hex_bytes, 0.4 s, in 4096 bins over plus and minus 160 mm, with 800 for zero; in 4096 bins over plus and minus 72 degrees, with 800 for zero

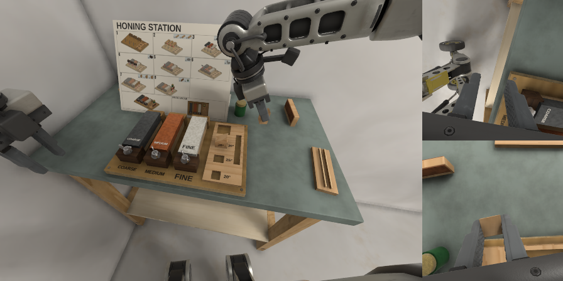R 146 269 340, 47 88 -2, -4 0 -100, 23. L -322 251 175, 0 100 0, 18 0 98, 32. Base. Head -5 48. Camera 383, 0 75 67, 100 0 0

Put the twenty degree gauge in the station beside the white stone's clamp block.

4BAC4D6547C480386FFEE800800800800800800B56800800800800800
